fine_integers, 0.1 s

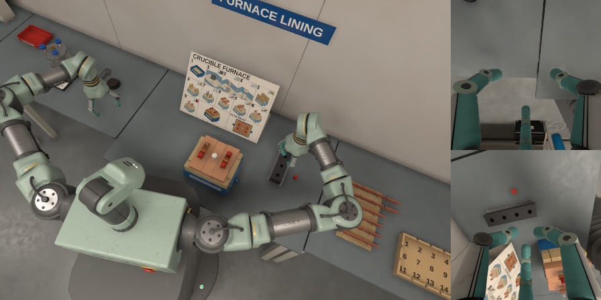R 425 -446 988, 0 1 -100, -54 84 1, 31, tips 0 -24 147, 20 12 146, -20 12 147. L 524 356 942, 0 0 -100, 29 -96 0, 90, tips 0 54 147, 46 -27 147, -46 -27 147. Base. Camera -88 -235 1953, 45 4 -89, 19 -98 6
42502,-44621,98801,-8821,30118,112,3073,0,-2353,14700,2043,1168,14646,-1995,1151,14671,52428,35594,94165,-31055,-4604,-18,9029,0,5365,14691,4560,-2677,14676,-4578,-2654,14661,0,0,0

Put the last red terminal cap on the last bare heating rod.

42934,-49327,95453,-5498,30945,0,3035,0,-2349,14704,2048,1184,14641,-1993,1162,14677,52437,35610,94156,-31060,-4605,-11,9057,0,5429,14687,4568,-2692,14665,-4585,-2667,14651,-1,5,1
